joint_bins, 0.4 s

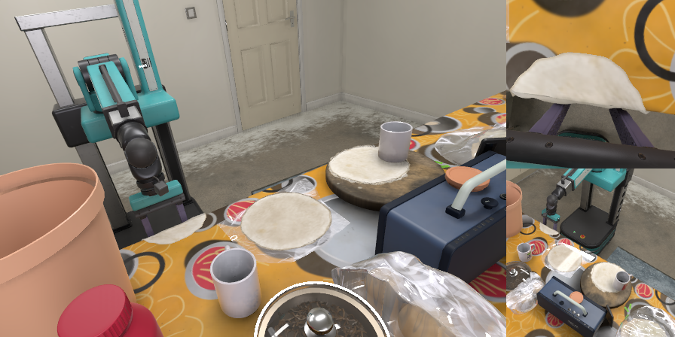R joints -1 78 54 0 -69 1, 653 10 688, 16 0 -99, 0 -100 0, 77. Torso joints 552. Camera 1330 -21 1246, -79 35 -50, 47 87 -12

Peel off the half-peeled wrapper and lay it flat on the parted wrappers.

128 124 131 129 131 127 178 128
